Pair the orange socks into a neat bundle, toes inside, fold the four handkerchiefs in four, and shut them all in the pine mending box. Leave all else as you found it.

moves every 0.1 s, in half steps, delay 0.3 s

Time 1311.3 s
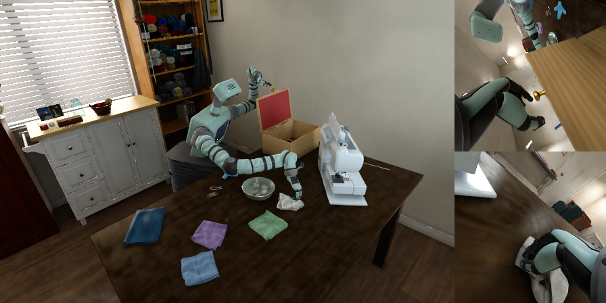C528 R572710501500600500515500401000t513533603i518546604m504546605e492667519 L565611686582536457542511590022t513485604i513437605m505463562e538662750

R498498500
R498496500i500503501
Rt500497501
hold
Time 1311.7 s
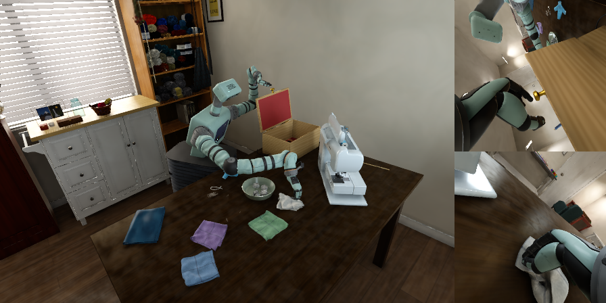C528 R572710501500600500515500401000t513535603i518545605m503545604e492667519 L565611686582536457542511590022t513485604i513437605m505463562e538662750

Rm500501500
R496498501
Rm500501500
hold
R498498500
R498500500
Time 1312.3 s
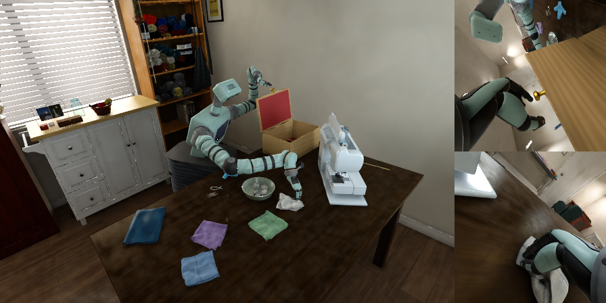C528 R572710501500600500515500401004t513531604i517547605m503547605e492667519 L565611686582536457542511590022t513485604i513437605m505463562e538662750

R498500500m500501501
R498500500
R498500502
R496500501
hold
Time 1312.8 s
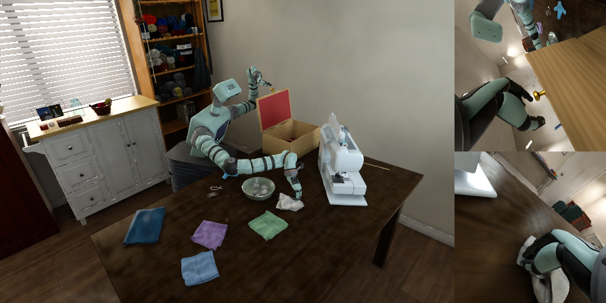C528 R572710501500600500515500401004t513531604i517547605m503548605e492667519 L565611686582536457542511590022t513485604i513437605m505463562e538662750

hold
R498500500
hold
hold
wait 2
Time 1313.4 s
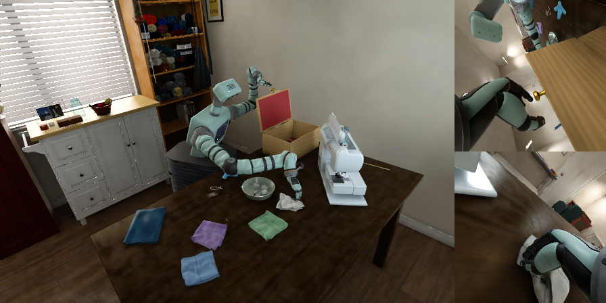C528 R572710501500600500515500401004t513531604i517547605m504548605e492667519 L565611686582536457542511590022t513485604i513437605m505463562e538662750

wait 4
R502500502
R503500505
R507500507
R508500510
R512500511
R514500513
R513500515
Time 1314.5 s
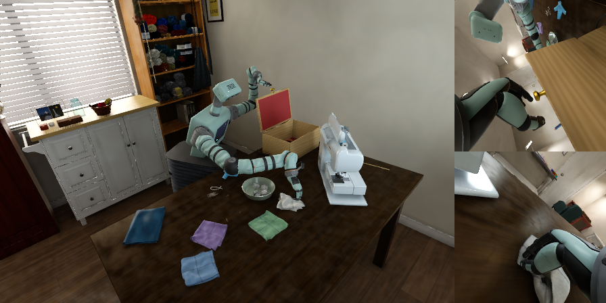C528 R573710502500600500515500401004t513531604i517547605m504548605e494667520 L564611686582536457542511590022t513485604i513437605m505463562e538662750

R516500513
R517500516
R515500515
R515500515
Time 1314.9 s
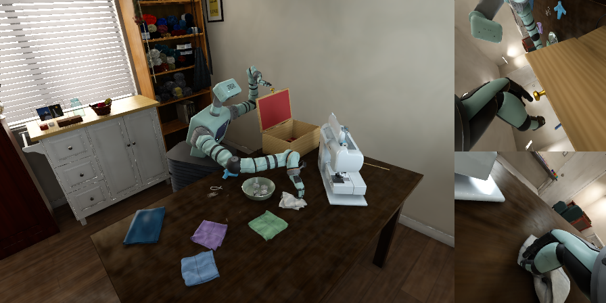C528 R576710505499600500515500401004t513531604i517547605m504548605e497667523 L565611686582536457542511590022t513485604i513437605m505463562e538662750

R516500513
R516500513
R514500513
R510498512
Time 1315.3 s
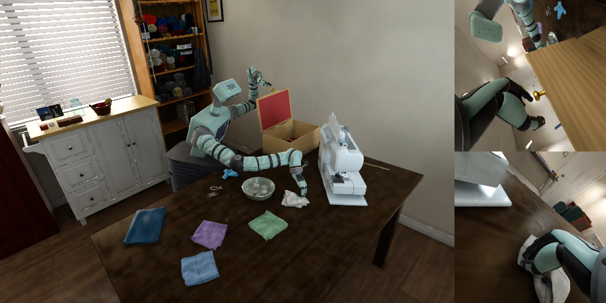C528 R580710508499600500515500401004t513531604i517547605m504548605e501667526 L564611686582536457542511590022t513485604i513437605m505463562e538662750

R508500510m499501501
R507500507
R501498504
hold
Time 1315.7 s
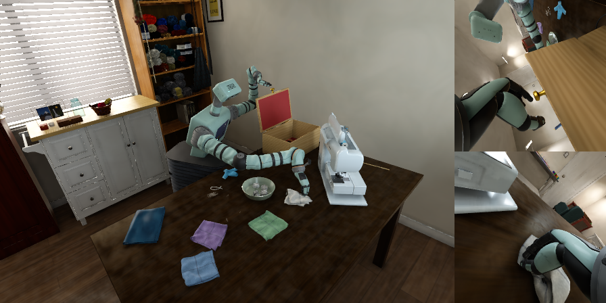C528 R584710510499600500515500401004t513531604i517547605m504548605e504667530 L565611686582536457542511590022t513485604i513437605m505463562e538662750

hold
Rm501501500
R496496499t500498500i500502500m501503500
R496480501500494500500t500493500i500508500m501510500
R494460501498488498500t500487500i500513500m501517500
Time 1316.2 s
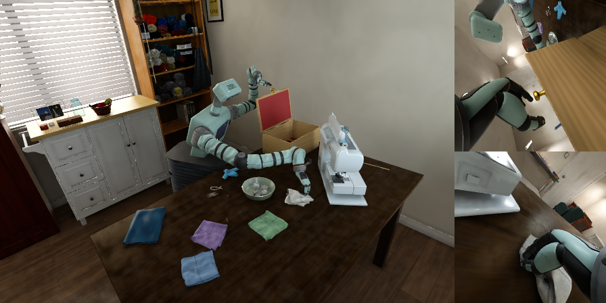C528 R585711511500600500515500401004t513531604i517547605m503548605e506667531 L565611686582536457542511590022t513485604i513437605m505463562e538662750

R491454502498484498500t500484500i500517500m500516500
R491460502500482500500t500486500i500514500m500512500
R491470502502480500500i500508500m500505500
R491480502502480500500m500502500
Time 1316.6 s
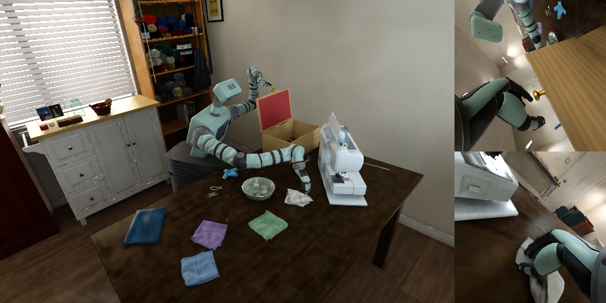C528 R584705512500600499521499402023t513522604i517557605m504560605e504666529 L565611686582536456543511590022t513485604i513437605m505463562e538662750

R491486502500480500500
R491486502500478500500
R491486502500476500500
R489488504500476500500
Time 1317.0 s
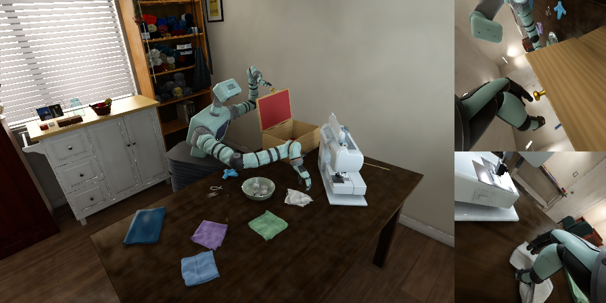C528 R583700512500600500536500407043t512512604i517567605m504568605e500664525 L565611686582536456543511590022t513485604i513437605m505463562e538662750

R489488502500476500500
R491488502502474498500
R491490504502474500500
R491490504500474500500
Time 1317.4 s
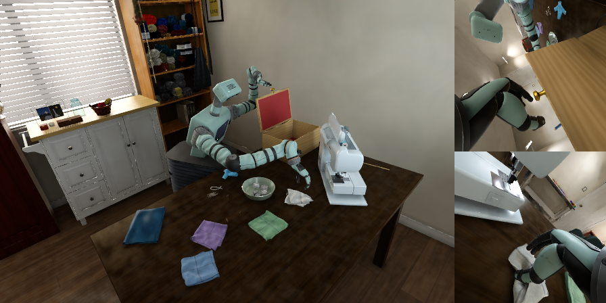C528 R582698513500600499552499415044t512511604i517567605m504568605e496663521 L565611686582536456543511590022t513485604i513437605m505463562e538662750

R491490502500474500500
R489490502500474500500
R491492502500474500500
R491492504502474500500
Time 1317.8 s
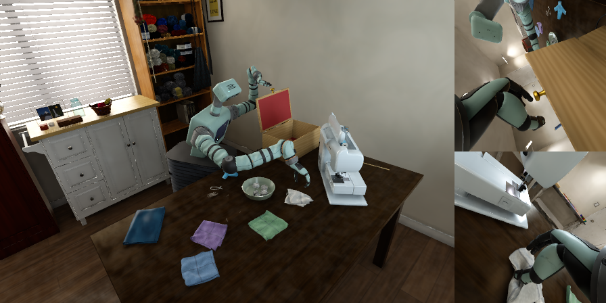C528 R580696514501600499568499427044t512511604i517567605m504568605e491663517 L565611686582536456543511590022t513485604i513437605m505463562e538662750

R491494504502474500500
R491494502500474498500
R491494502500476498500
R491494502500478500500
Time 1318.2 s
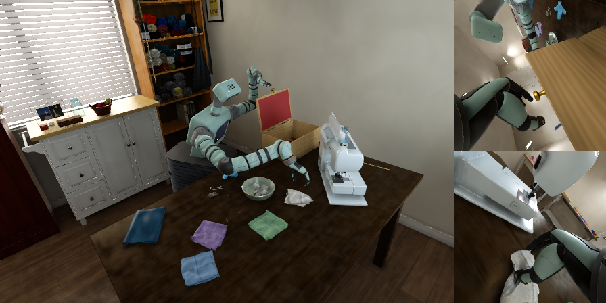C528 R579695515500600500582500442044t512511604i517567605m504568605e487663515 L565611686582536456543511590022t513485604i513437605m505463562e538662750

R493496503500478500500
R493496503502480500500
R493496503502480500500
R493496503500480500500
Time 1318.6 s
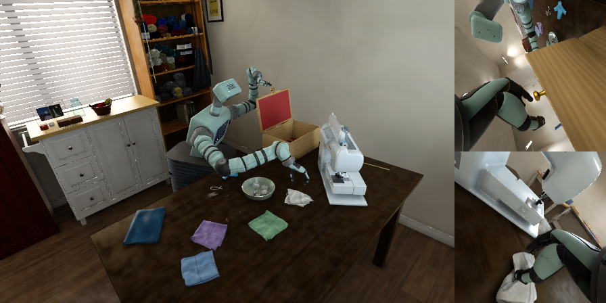C528 R577694515501600499591499458044t512511604i517567605m504568605e483664513 L565611686582536457543511590022t513485604i513437605m505463562e538662750

R493496503500484500500
R495496503500486500500
R496496501500490500500
hold
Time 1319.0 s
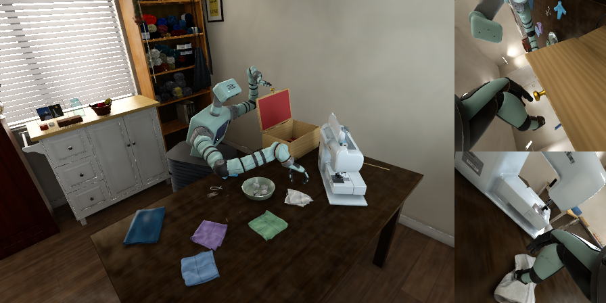C528 R576694516501600500596499473044t512511604i517567605m504568605e481664512 L565611686582536457543511590022t513485604i513437605m505463562e538662750

hold
R497508493500502500500t500499500i500501500m500501500
R496518487500504500500t500495500i500505500m500505500
R496522487500506500500
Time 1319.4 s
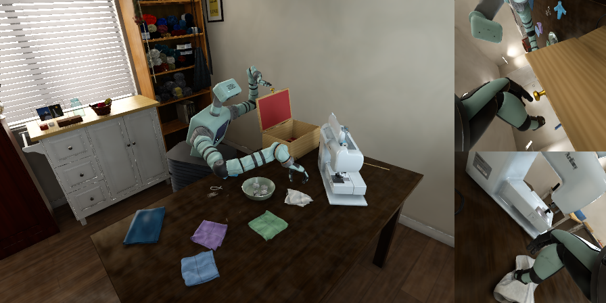C528 R576694516501600500598499478044t512511604i517567605m504568605e481664512 L565611686582536457542511590022t513485604i513437605m505463562e538662750

R496526487500506500500
R496528489500506500500
R497530493500506498500
R498528498e502510502
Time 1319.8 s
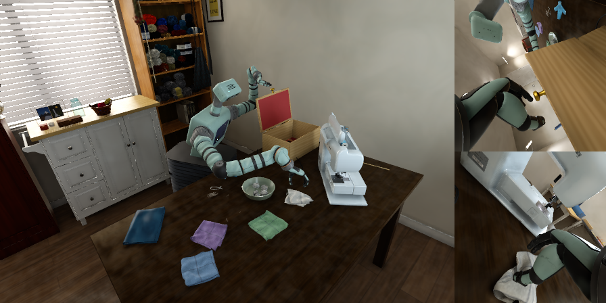C528 R576698514500600500597500475052t512507604i518572605m504572605e480666512 L565611686582536457542511590022t513485604i513437605m505463562e538662750

R498528500
R498526500
R498520500
R498510500
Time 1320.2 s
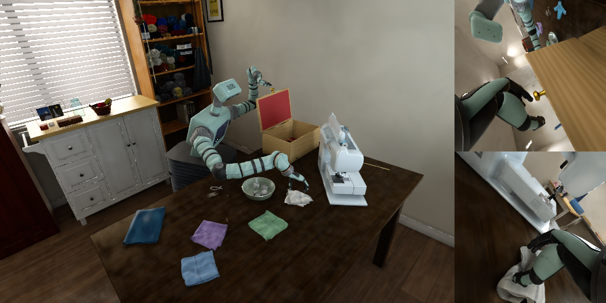C528 R576705512501600500596499472053t512506604i518572605m504572605e479669512 L565611686582536457542511590022t513485604i513437605m505463562e538662750

hold
hold
hold
hold
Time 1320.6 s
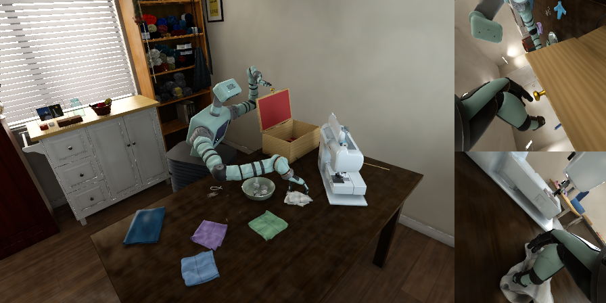C528 R576710512501600500596499472053t512506604i518572605m504572605e479671512 L565611686582536457542511590022t513485604i513437605m505463562e538662750

R498500500
hold
hold
Rt501499500
R498500500
Rm499500500
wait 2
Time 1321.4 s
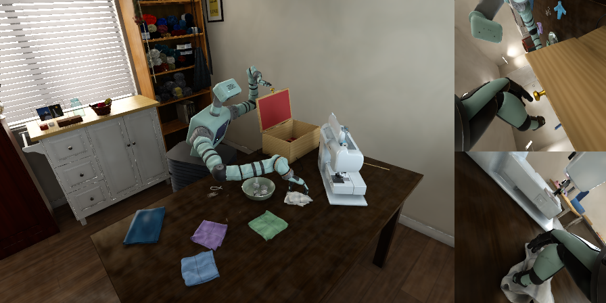C528 R576710512501600500596499472053t512506604i518572605m504572605e479671512 L565611686582536457542511590022t513485604i513437605m505463562e538662750

Rm500501500
R498500502
hold
R498500500
Rt500501501
R498502500
hold
Rt500501500
Rt500503500i500497500m500499500
Rt500509500i500493500m500496500
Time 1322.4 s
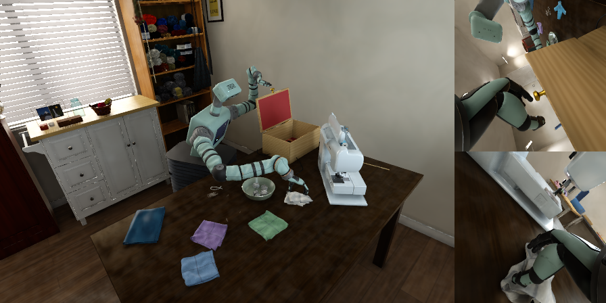C528 R576710512501600500596499472054t513505605i518572605m503573605e479671512 L564611686582536457542511590022t513485604i513437605m505463562e538662750

Rt501516498i500489499m500494499
Rt501514498
Ri500494500m500493500
Rt500503500i500496500m500494501
Rt499494502i500505502m500502502
Rt499480502i500518502m500515502
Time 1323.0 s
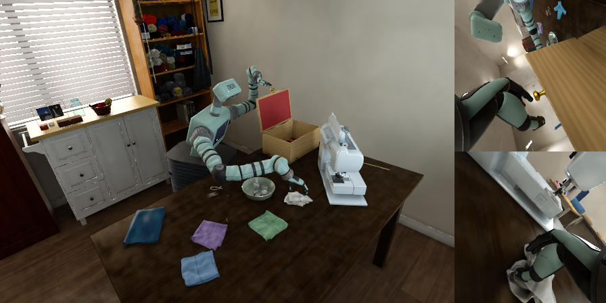C528 R576711512501600500596499472035t513517604i517562605m503568604e479671512 L565611686582536457542511590022t513485604i513437605m505463562e538662750

Rt500474500i500527499m500523500
Rt500474497i500521497m500523499
Rt500479495i500512497m500517498
Rt500485495m500506499
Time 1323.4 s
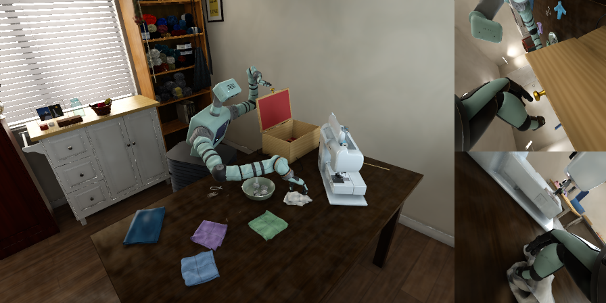C528 R576710512501600500596499472041t513514605i518567607m503568606e479671512 L564611686582536457542511590022t513485604i513437605m505463562e538662750

Rt500491496m501500500
hold
Rt500503501m500498500
Rt502506503m500499500
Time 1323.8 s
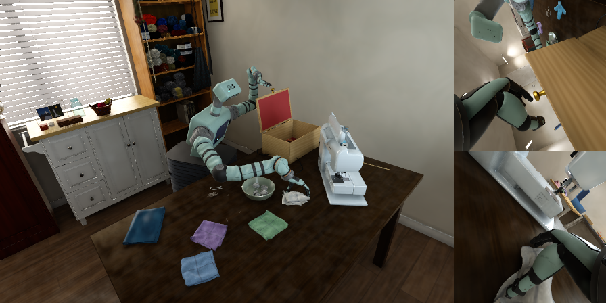C528 R576711512501600500596499472080t513486602i518588604m503593605e479671512 L565611686582537457542511590022t513485604i513437605m505463562e538662750

Rt502506503
Rt501505502
Rt499504501
Rt498503501
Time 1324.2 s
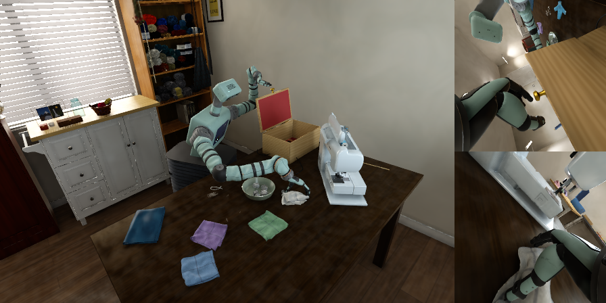C528 R576711512501600500596499472080t513485601i518589604m504590605e479671512 L565611686582536457542511590022t513485604i513437605m505463562e538662750

Rt498502501
hold
hold
hold
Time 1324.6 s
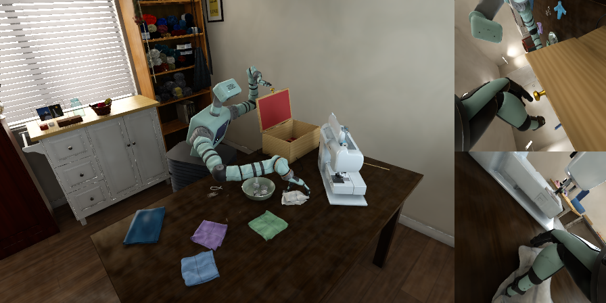C528 R576711512501600500596499472080t513489603i518589604m504590605e479671512 L565611686582536457542511590022t513485604i513437605m505463562e538662750

hold
R498500500
R498502500
R496502499t500501500
hold
Rt500501500
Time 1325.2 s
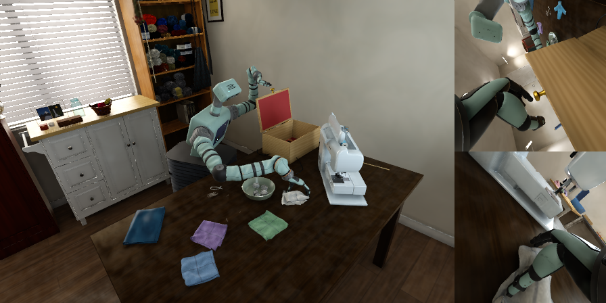C528 R576711512501600500596499472080t512490603i518589604m504590605e479671512 L565611686582536457542511590022t513485604i513437605m505463562e538662750

hold
R498502502
hold
R498500500500500500500
Rt501500500
R498502500
Rm499499501
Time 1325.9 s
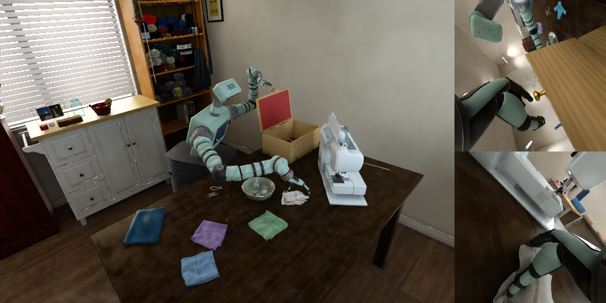C528 R576711512500600500596500472080t512490603i518589604m504590605e479672513 L564611686582536457542511590022t513485604i513437605m505463562e538662750

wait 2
Rt500499499
Rt500497498
Rt500496498
Rt500496498
hold
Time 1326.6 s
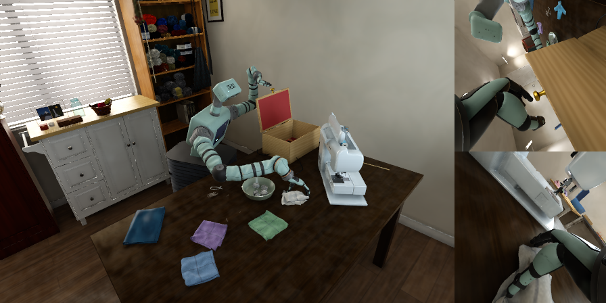C528 R576711512501600500596499472080t513489602i518589604m503590605e479672513 L564611686582536457542511590022t513485604i513437605m505463562e538662750

Rt500502501
Rt500504503
hold
hold
Rt500503501
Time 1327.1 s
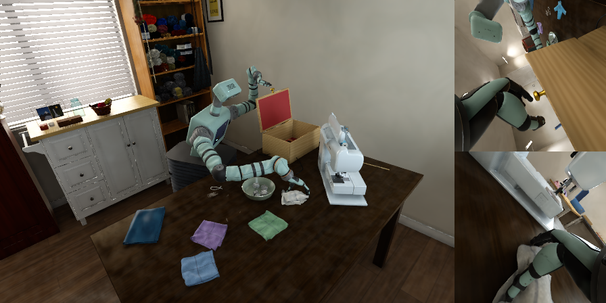C528 R576711512501600500596499472080t512486601i518589604m503590605e479672513 L564611686582536457542511590022t513485604i513437605m505463562e538662750

R498496500500500500500
R498478500t501503501
R498452500502502502500
R498442500502500502500
R496446499500494502500t500499500m501501499
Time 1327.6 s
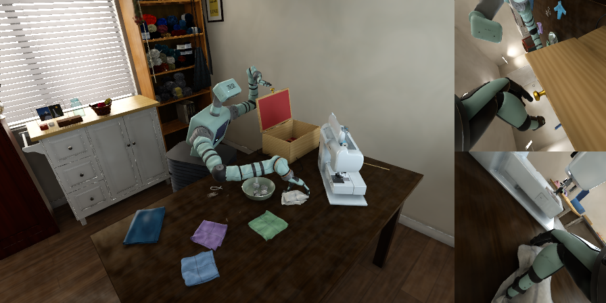C528 R576711512501600500596499472080t512489603i518589604m503590606e479672512 L565611686582536457542511590022t513485604i513437605m505463562e538662750

R491454492500486502500
R489462484500480500500
R491474486500484500500
hold
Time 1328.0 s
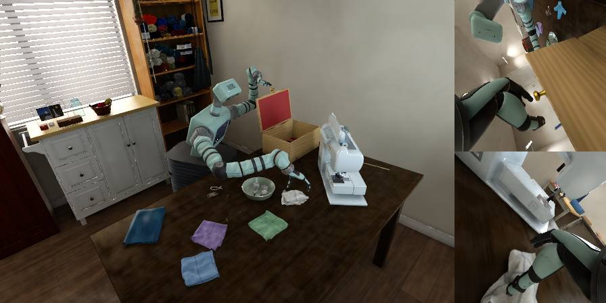C528 R576701512500600500596500474080t513490604i518589604m503589606e480667512 L564611686582536457542511590022t513485604i513437605m505463562e538662750

hold
hold
R485490485498492500500t500505501i500491501m500494500
R472480466498484500500t500510501i500486501m500489500
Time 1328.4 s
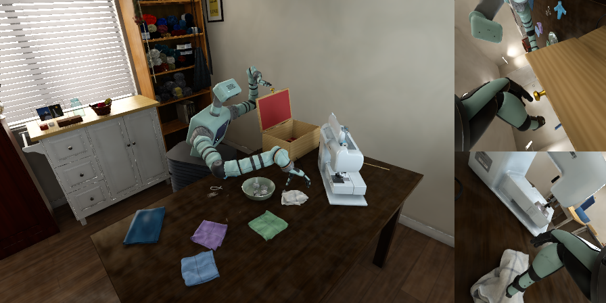C528 R574696510499600500599501484080t513489603i518589604m504590605e479664511 L564611686582536457542511590022t513485604i513437605m505463562e538662750

R466478455498480500500t500513501i500485501m500487500
R464480452496476499500i500487500m500487500
R463482450494474499500t500507499i500489500m500488500
R461484448494474501500t500505498i500495500m500488500
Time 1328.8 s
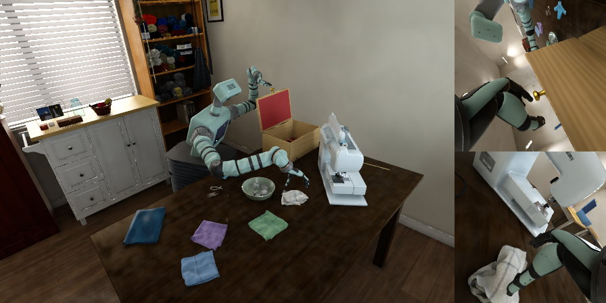C528 R571694506499600499599501490077t513493604i518580605m504585605e476663510 L565611686582536456543511590022t513485604i513437605m505463562e538662750

R457488447496472501500t500509499i500496500m500495500
R456494445496470499500t500505500m500496500
R453500440494470499500t500505500
R447502435494470499500t500502500m499500500
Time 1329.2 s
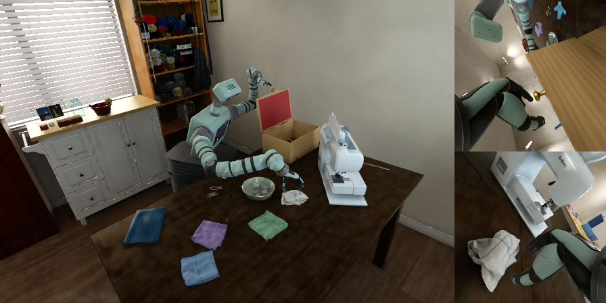C528 R563690495500600495600500509050t513505605i517567605m504569605e470662508 L564611686582536457543511590022t513485604i513437605m505463562e538662750

R447506435496470499500t500507500i500495500m500498500
R451508439496470499500t499500500i501500500m500500501
R457512449496472499500t500506500i500497500m500497500
R465514459494474499500t500499500i500502500m499500500
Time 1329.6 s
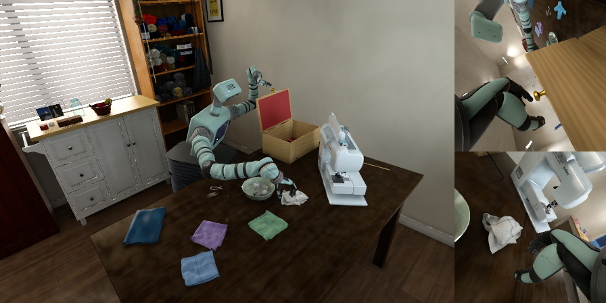C528 R553690481503600492595500532041t513511604i517565605m504565605e467662507 L564611686582536457543511590022t513485604i513437605m505463562e538662750

R476516475494476499500t500500501m500500499
R486520487496480499500t500499500m500501500
R493536497498488500500
R496546501
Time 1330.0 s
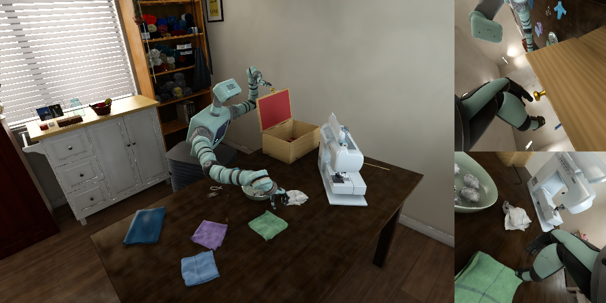C528 R544694469506599490585500552035t513515604i518562605m503564605e470662507 L564611686582536457543511590022t513485604i513437605m505463562e538662750

R498530502
hold
hold
R497496504
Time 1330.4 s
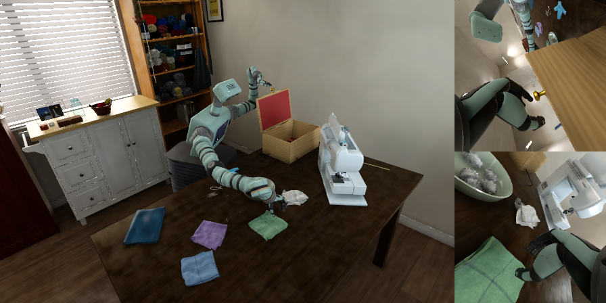C528 R542702467508599490579500561037t513515604i518564605m503565605e473664509 L565611686582537457542511590022t513485604i513437605m505463562e538662750

hold
hold
hold
R497496504
hold
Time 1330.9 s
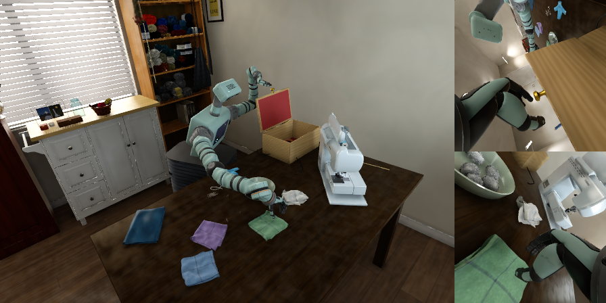C528 R542703467508599489580500560037t513515604i518564605m503565605e473665509 L564611686582536457542511590022t513485604i513437605m505463562e538662750

hold
R497506504
R497514504
R498518502
R498518502
R497518504
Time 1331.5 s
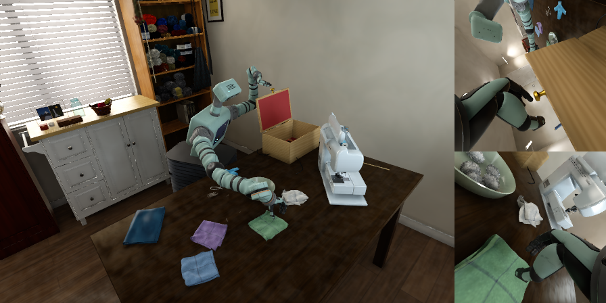C528 R542704467508599489580500561037t513515604i518564605m503565605e473665509 L564611686582536457542511590022t513485604i513437605m505463562e538662750

R495516503
R496508501
R498500502
hold
